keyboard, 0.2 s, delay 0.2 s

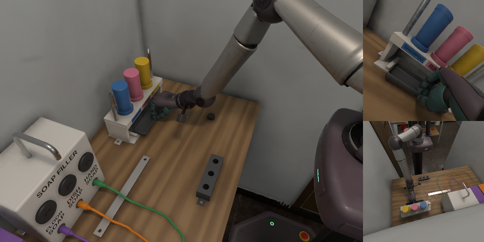R -95 706 686, -34 93 15, -85 -37 37, 2, tips 14 38 124, 24 54 126, 7 55 126, -10 42 56, -22 41 51. Base. Camera 735, 0 73 68, 100 0 0

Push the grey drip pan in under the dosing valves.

> d2 r6 z12 thumb 0 1 0 index 0 -1 0 middle 0 -1 0 ring 0 0 4 little 0 -1 2
